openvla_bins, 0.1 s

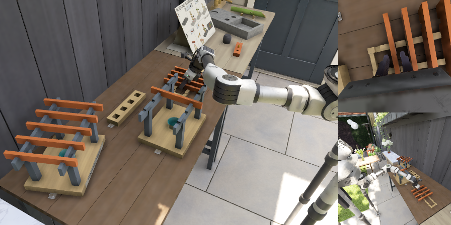R 73 -145 1403, -42 55 72, 44 -57 69, 31. Camera 828, 4 -76 -65

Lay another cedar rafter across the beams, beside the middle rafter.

128 128 128 128 128 128 14
